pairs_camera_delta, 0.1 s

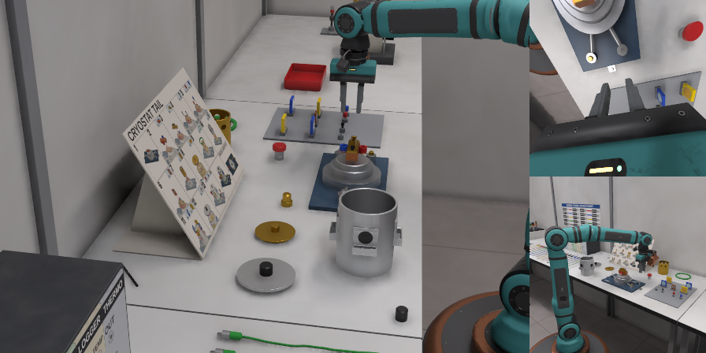R 219 -175 1958, 0 91 42, -98 -8 16, 28. Camera 827, 1 -90 -44

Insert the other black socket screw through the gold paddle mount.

position x=+0 y=-17 z=+72 rotation rx=+0.5 ry=+0.1 rz=-0.1
